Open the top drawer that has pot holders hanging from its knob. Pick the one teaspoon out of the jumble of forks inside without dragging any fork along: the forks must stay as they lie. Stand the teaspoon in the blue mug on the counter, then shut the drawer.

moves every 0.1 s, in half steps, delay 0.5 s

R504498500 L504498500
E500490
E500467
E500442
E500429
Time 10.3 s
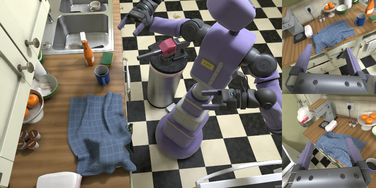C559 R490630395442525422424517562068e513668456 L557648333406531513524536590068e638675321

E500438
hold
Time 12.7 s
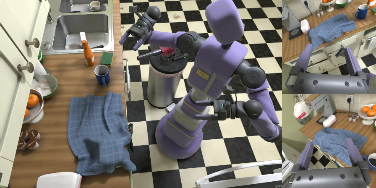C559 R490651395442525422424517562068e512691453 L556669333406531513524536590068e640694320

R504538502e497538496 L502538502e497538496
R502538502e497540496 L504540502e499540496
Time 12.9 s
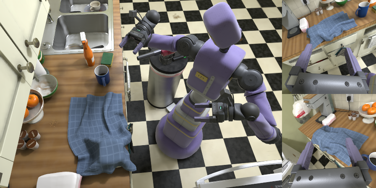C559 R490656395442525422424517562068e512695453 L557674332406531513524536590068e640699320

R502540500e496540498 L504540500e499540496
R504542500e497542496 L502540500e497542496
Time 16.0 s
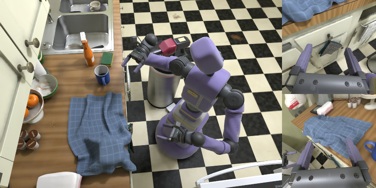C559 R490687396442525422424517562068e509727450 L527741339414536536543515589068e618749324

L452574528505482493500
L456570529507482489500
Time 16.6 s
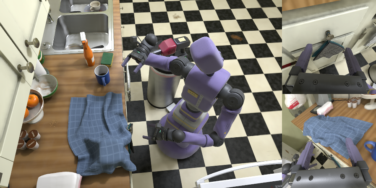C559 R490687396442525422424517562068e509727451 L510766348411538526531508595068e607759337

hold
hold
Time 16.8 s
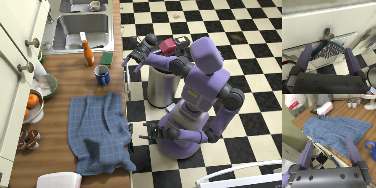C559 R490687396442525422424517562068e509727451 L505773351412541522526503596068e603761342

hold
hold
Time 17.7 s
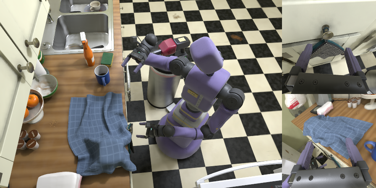C559 R490687396442525422424517562068e509727451 L503777354412544520522500598068e601762346

L461512505500500500484
L465512506
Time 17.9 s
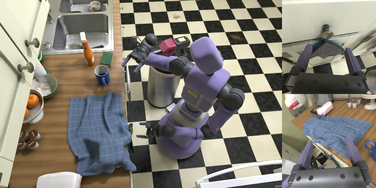C559 R490687396442525422424517562068e509727451 L503777354412544520522500598068e601762346

L473510505
L479508505
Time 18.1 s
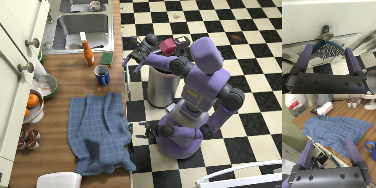C559 R490687396442525422424517562068e509727451 L500779354412544520522500598063e598761347

L483506506
L492504503
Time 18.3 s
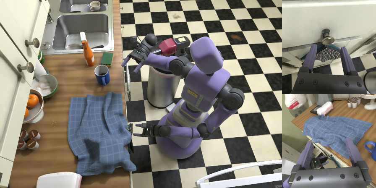C559 R490687396442525422424517562068e509727451 L495780355412544520522499598047e593759348

hold
hold
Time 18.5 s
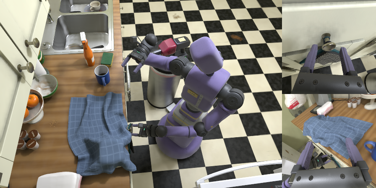C559 R490687396442525422424517562068e509727451 L491782355412544520522499598047e589757349

L506496503500500500460
L504496502500500500460
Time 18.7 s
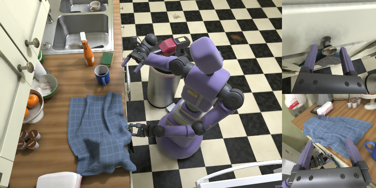C559 R490687396442525422424517562068e509727451 L489783356412544520522499598047e587755350

L504498500500500500460
L504498500500500500462
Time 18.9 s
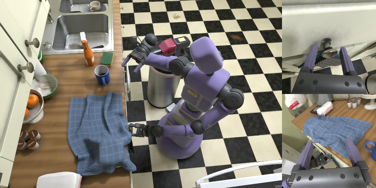C559 R490687396442525422424517562068e509727451 L488783356412544520522500598047e586755350

L504498499
hold
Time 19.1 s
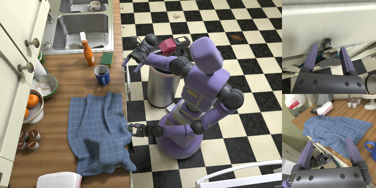C559 R490687395442525422424517562068e509727451 L489783356412544520522500598047e586755350

hold
hold
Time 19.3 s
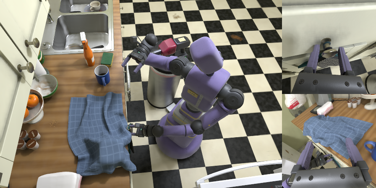C559 R490687396442525422424517562068e509727451 L489783356413544520522499597032e586755350

hold
hold
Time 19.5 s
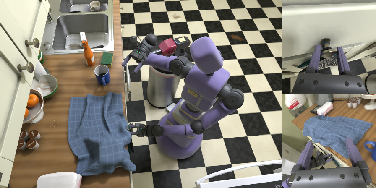C559 R490687396442525422424517562068e509727451 L489783356413544520522499597032e586755350

L510498499
L518498500
L528498501
L536498502
L548498504
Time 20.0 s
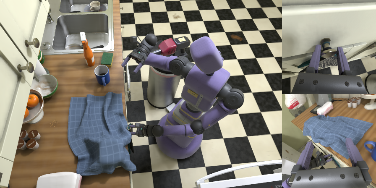C559 R490687396442525422424517562068e509727451 L489783356413544520522499597032e586755350

L558498503
R504498500 L564498504
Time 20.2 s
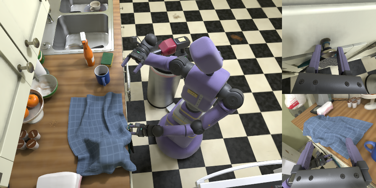C559 R489687395442525422424517562068e509727451 L489783356412544520522499598032e587756350

L570498505
L576498505
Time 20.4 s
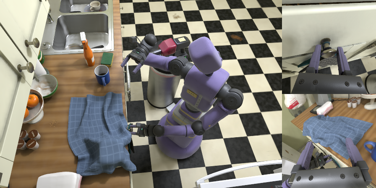C559 R489687395442525422424517562068e509726451 L491783356412544520522500598033e590758350

L580498506
L582500506
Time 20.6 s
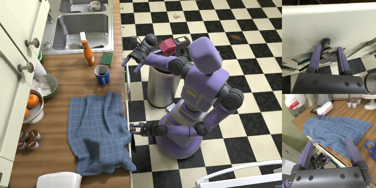C559 R490687396442525422423517562068e509726451 L497783357412544520522500598033e596761349

L580500506
L580500506
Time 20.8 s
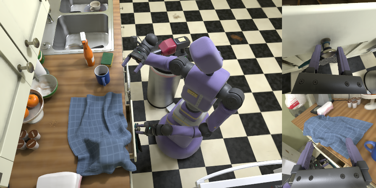C559 R490687396442525422423517562068e509726451 L505783357412544519522500598033e603764349

R504498500 L580500506
L580500506
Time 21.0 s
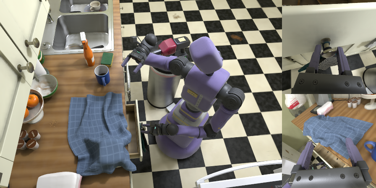C559 R490687396442525422423517562068e509727451 L513783358412544519522500598033e612767349

L578500508
L574500507
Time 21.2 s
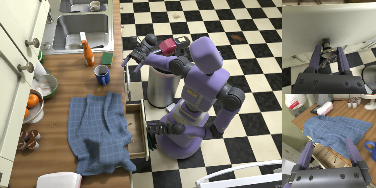C559 R490687396442525422423517562068e509727451 L522783359412544519522500598033e620768349

L564500506
L550500504
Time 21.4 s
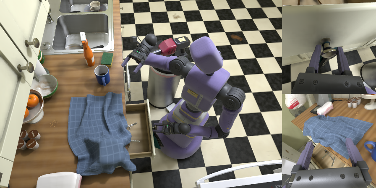C559 R490687396442525422423517562068e509727451 L531783360412544519522500598033e629768350

L538500503
L526502503
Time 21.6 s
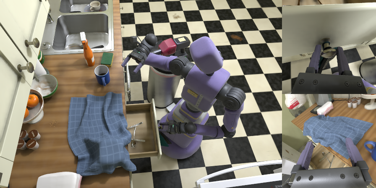C559 R490687395442525422423517562068e509727451 L539783360412544519521500598032e637766350

hold
hold
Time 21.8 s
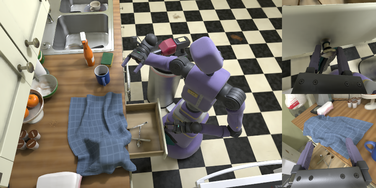C559 R490687395442525422423517562068e509727451 L546783361412544519521500598032e644764350

hold
hold
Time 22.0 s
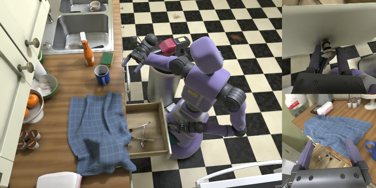C559 R490687396442525422424517562068e509727451 L550783361412544519521500598032e648762350

hold
hold
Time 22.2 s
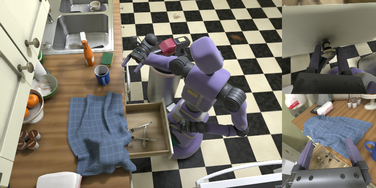C559 R490687395442525422424517562068e509727450 L551783362412544519522500598032e649762350

hold
hold
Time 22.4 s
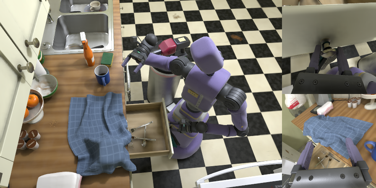C559 R490687396442525422424517562068e509727450 L551783362412544519522500598032e649762350

hold
hold
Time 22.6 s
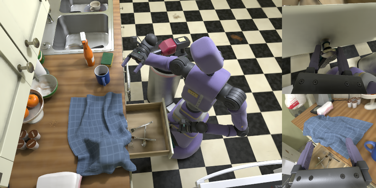C559 R490687396442525422424517562068e509727450 L551783362412544519522500598032e649762350

hold
hold
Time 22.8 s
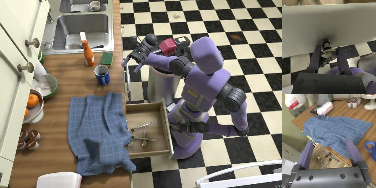C559 R490687396442525422424517562068e509727450 L551783362412544519522500598032e649762350

hold
hold
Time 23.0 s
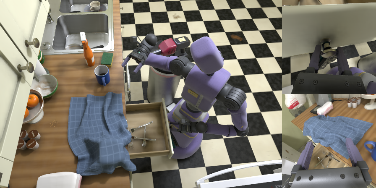C559 R490687396442525422424517562068e509727450 L551783362412544519522500598032e649762350

hold
hold
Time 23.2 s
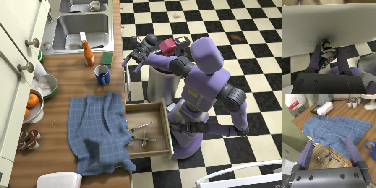C559 R490687396442525422424517562068e509727450 L551783362412544519522500598032e649762350

hold
hold
